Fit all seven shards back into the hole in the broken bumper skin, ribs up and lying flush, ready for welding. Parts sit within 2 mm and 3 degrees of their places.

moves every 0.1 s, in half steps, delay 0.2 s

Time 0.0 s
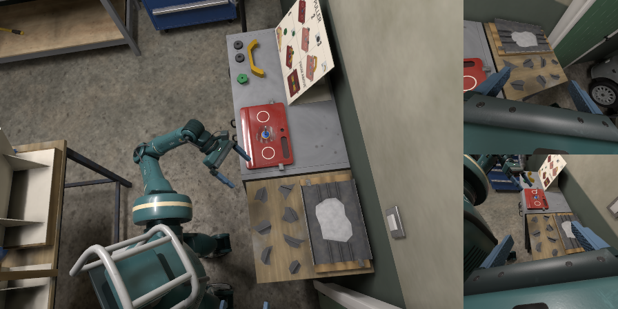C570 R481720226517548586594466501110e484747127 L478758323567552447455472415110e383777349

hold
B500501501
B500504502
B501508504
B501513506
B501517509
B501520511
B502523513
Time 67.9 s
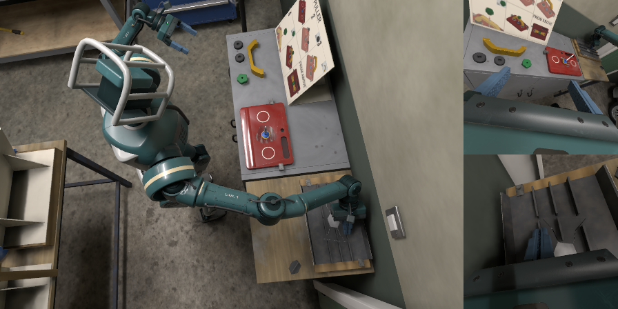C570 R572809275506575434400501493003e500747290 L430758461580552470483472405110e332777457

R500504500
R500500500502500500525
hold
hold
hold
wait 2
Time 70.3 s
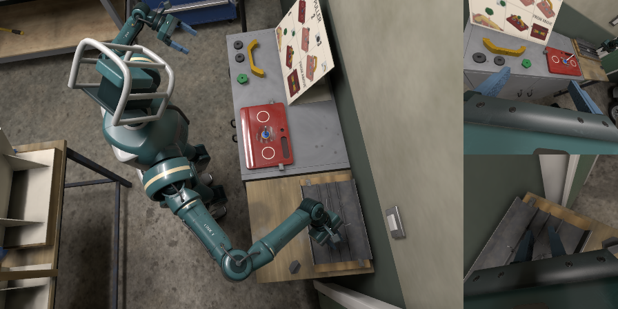C570 R558796263550575457434501425028e470736245 L430758461580552470483472405110e332777457

R446502471502426500500e384504464
R457502476502438498500e415486481 Le500498500
R465498478500452498500e445470491 Le500498500
R467500482500456500500e464466496 Le500498500
R469500482500458500500e468474498
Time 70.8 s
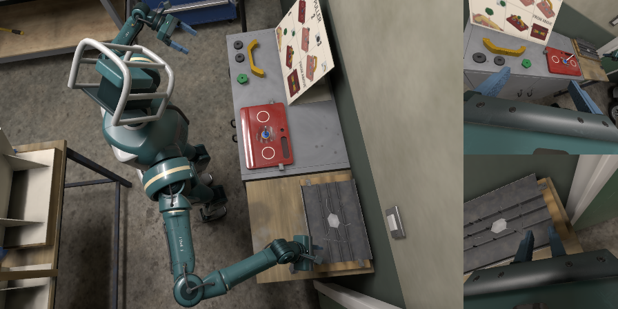C570 R544796255567574499498501400028e438736232 L430758461580552470483472405110e332777457

R469498480498458498500
R467500482500458498500
R467500482500458500500
R461504480500452500500
R451510477500440500500
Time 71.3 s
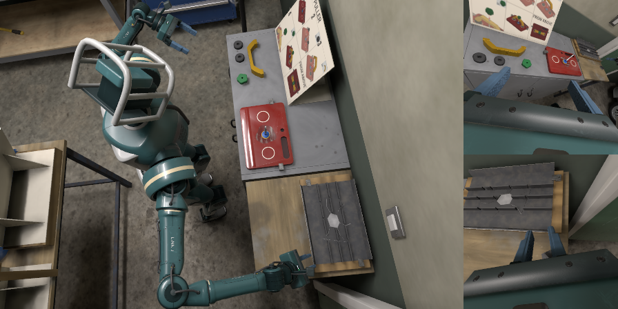C570 R535796249563574524536500407028e428732231 L430758461580552470483472405110e332777457

R451518477502440498500
R461530480502454498500
R475536487500470500500
R488532497500486500500e512516501
R496522500
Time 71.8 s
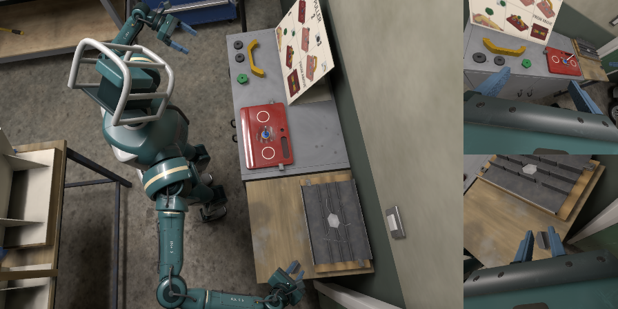C570 R523800243545573551575500434028e427740231 L430758461580552470483472405110e332777457

hold
hold
hold
R504514506
R507526510
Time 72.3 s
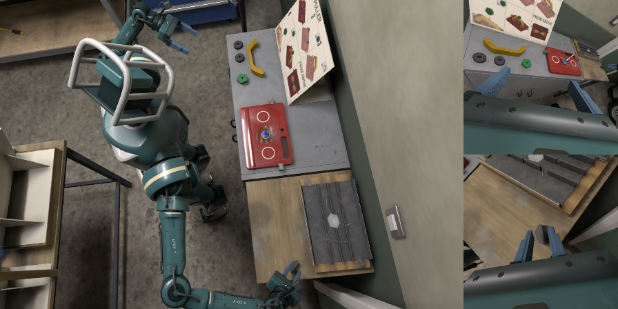C570 R522805243542573554579500438028e428742232 L430758461580552470483472405110e332777457

R509532510
R507534510500502500500
R504528506
R502520502
hold
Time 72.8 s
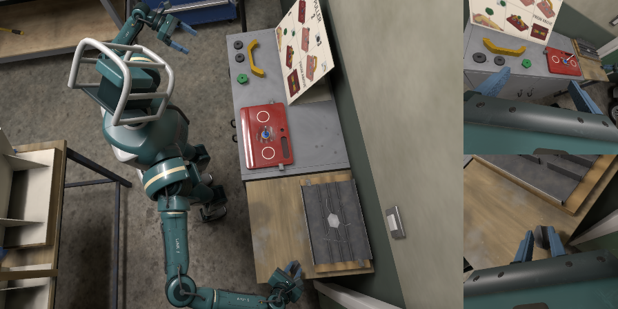C570 R523813245542573553578500438028e432743232 L430758461580552470483472405110e332777457

R500502500
hold
R500500500500500500472
hold
hold
hold
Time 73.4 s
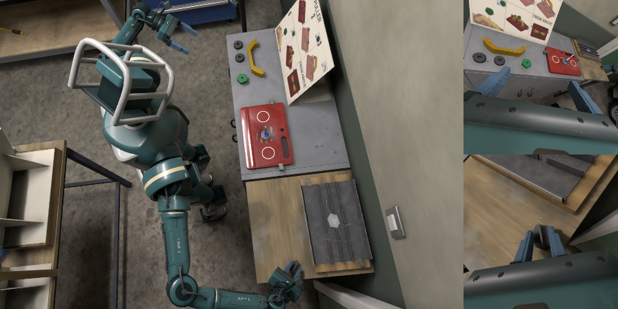C570 R523814245543573553578500438025e433744232 L430758461580552470483472405110e332777457

hold
hold
hold
hold
R500482500
R500458500
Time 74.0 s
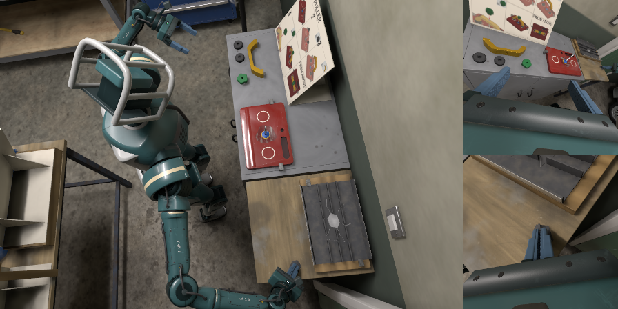C570 R524814245543573553578500438003e433744232 L430758461580552470483472405110e332777457

R502436502498504500500
R509424510500512500500e470488498
R525436525500534502500
R540458538500556500500
R540478540500556498500
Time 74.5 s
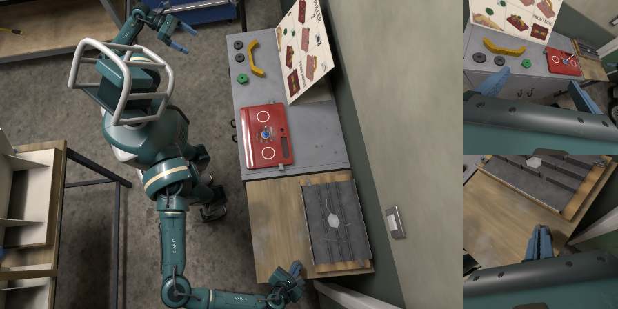C570 R524802246545573551575500434003e428741231 L430758461580552470483472405110e332777457

R530492530500546498500
R526500527500540500500e518468501
R526500527502538500500e526470503
R526500527502536500500e534476504
R521502525500536502500e530504502
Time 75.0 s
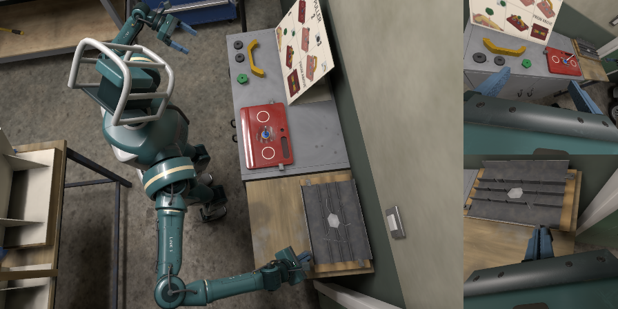C570 R533796255563574526539499408003e428731231 L430758461580552470483472405110e332777457

R521500523500536500500e526526501
R523500521500538498500e528536500
R530502526500548500500e552536505
R536502536500562500500
R540498542500572500500
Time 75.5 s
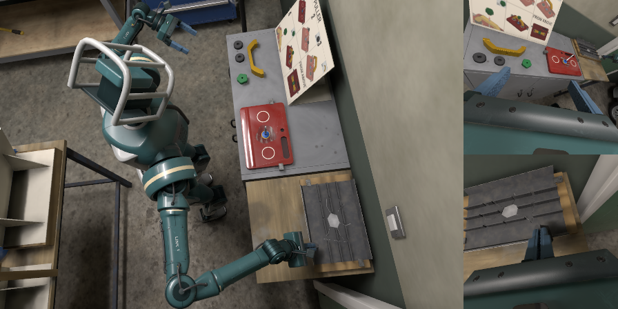C570 R540796262568573504507500400003e436733232 L430758461580552470483472405110e332777457

R541498546498576498500
R541502548498576500500e642504570
R539504550500578500500e641498590
R537504550500578500500e628498605
R535502550498576500500e610500614
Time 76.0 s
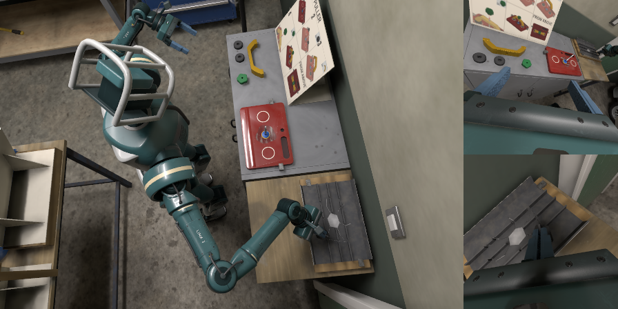C570 R550796274557573463445500416003e467737243 L430758461580552470483472405110e332777458

R531502550498570500500
R527504549500562500500
R520510541500552500500
R518516533500542500500
R511518521500528500500
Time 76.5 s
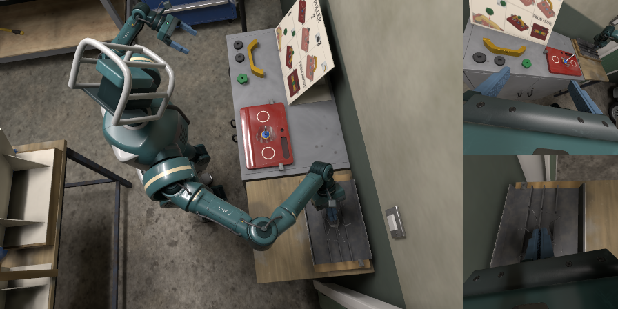C570 R559796288521573435405500470003e494738273 L430758461580552470483472405110e332777457

R505516510500512500500
R502512502
R502508500500500500500
R502506500
hold
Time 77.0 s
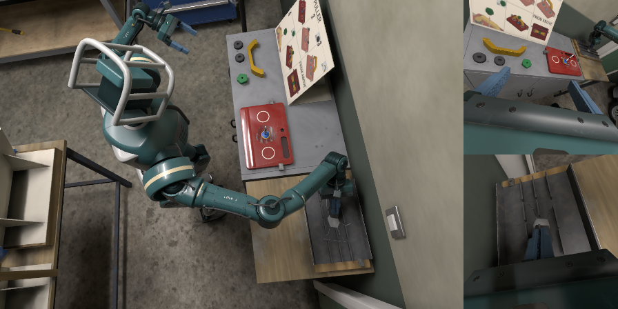C570 R562800293505573432400500492003e500742287 L430758461580552470483472405110e332777457

R500500500
hold
hold
R500500498500502498500
R501500482496500494500
R502500468492500492500
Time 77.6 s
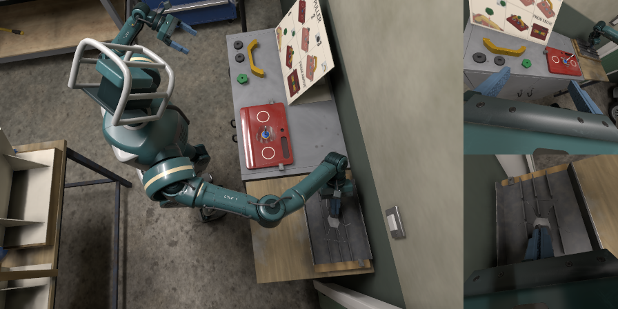C570 R562801293505573432400500492003e500743287 L430758461580552470483472405110e332777457

R502500466490500493500
R500502472490500493500
R499508484490500493500
R500514496490500493500
R500518502
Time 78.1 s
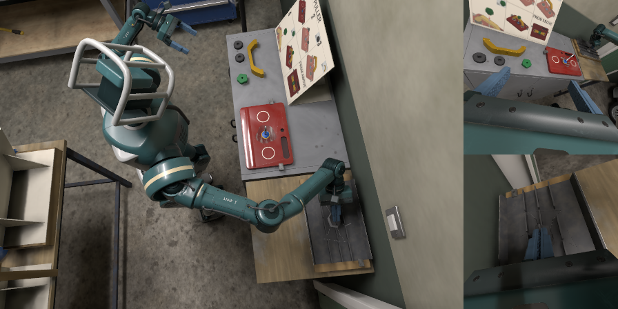C570 R562801286510567426400506492003e499743283 L430758461580552470483472405110e332777457

R500518502
R500518500
R500516500
R500512500
R500506500
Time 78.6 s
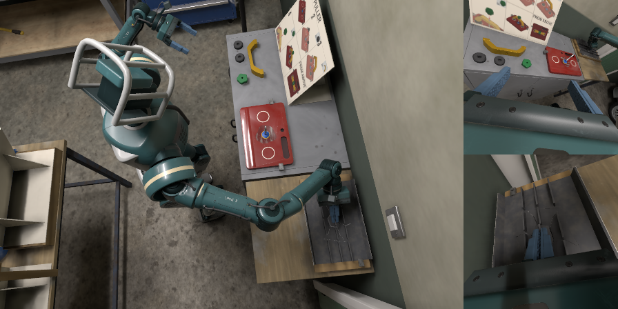C570 R562806286512564424401508492003e499746285 L430758461580552470483472405110e332777457

R498502502
R498502504
R500502502506500504500
R502504500513500509500
R502504498517500511500
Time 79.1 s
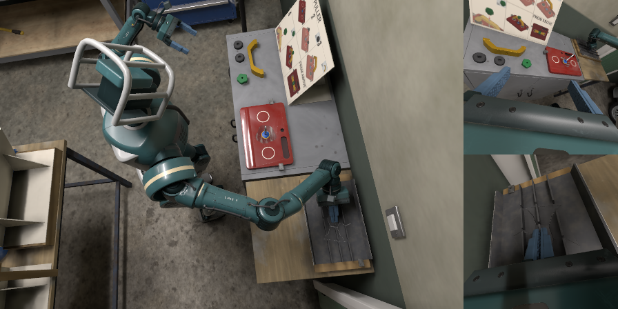C570 R562808286512564424401508492003e499746286 L430758461580552470483472405110e332777457

R502506498515500509500
R500506498508500506500
R500506500
hold
hold
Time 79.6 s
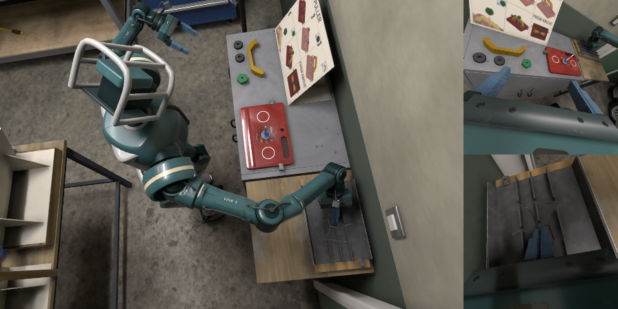C570 R562809286506573432400501492003e498746284 L430758461580552470483472405110e332777457

R500502500
R500500500500500500525
hold
hold
hold
hold
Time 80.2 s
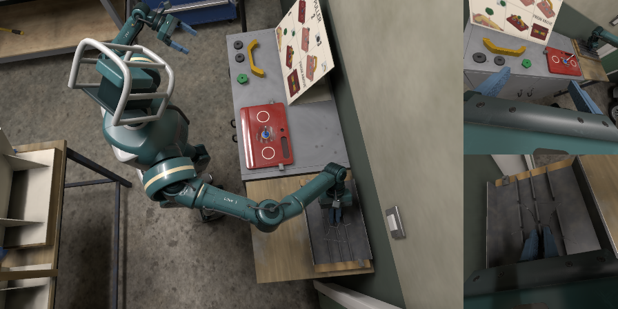C570 R562809286506573432400501492017e498746284 L430758461580552470483472405110e332777457

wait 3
R500498500
hold
R500494500
R500482500
R498466500500498500500
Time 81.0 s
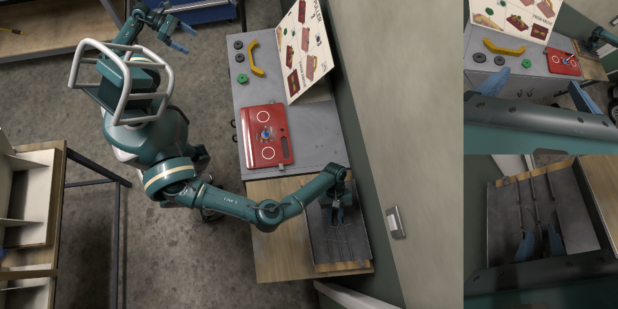C570 R562808286506573432400501492028e498746284 L430758461580552470483472405110e332777457

R486444503500490500500
R474428505500480500500
R455436511500464500500
R439452515498452500500
R425462518498444502500
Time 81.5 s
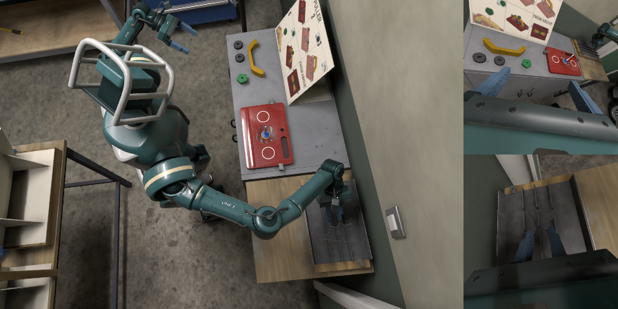C570 R559797286512573432401501484028e496740277 L430758461580552470483472405110e332777457

R417464523498436502500e437478417 Le500498500
R417464523498436500500
R423468522498444500500
R437476520498454500500
R451480517498462500500
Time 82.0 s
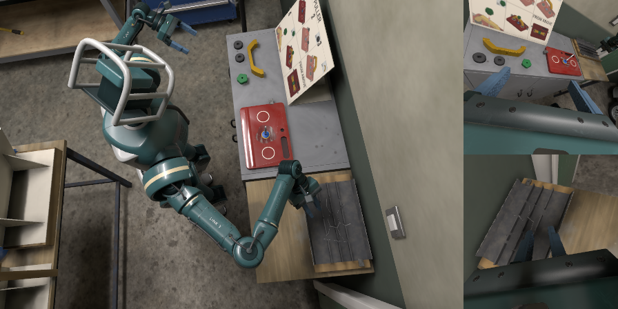C570 R540785292545571447423501436028e481734254 L430758461580552470483472405110e332777457

R465486512500472500500
R476490507500482500500
R486494505500490500500
R494498502500496500500
hold
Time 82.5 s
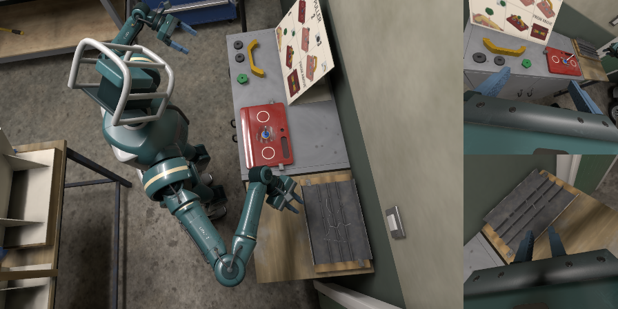C570 R527780295561571463448500415028e469735245 L430758461580552470483472405110e332777457

hold
hold
hold
hold
hold
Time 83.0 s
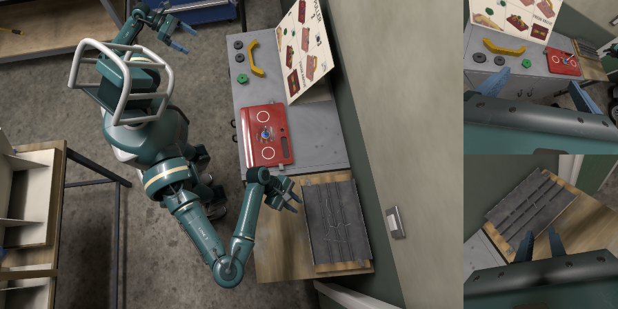C570 R526780296561570464449500414028e468735244 L430758461580552470483472405110e332777457

hold
hold
hold
hold
hold
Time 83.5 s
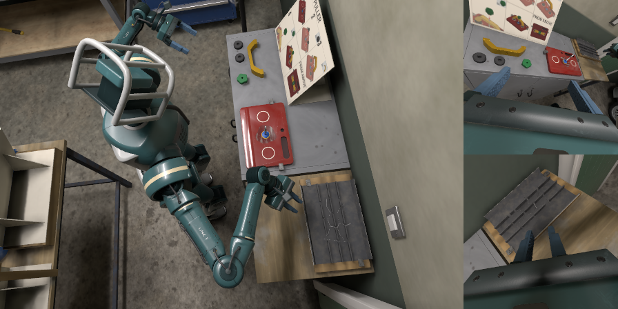C570 R526780296561571464449500414028e469735244 L430758461580552470483472405110e332777457

done
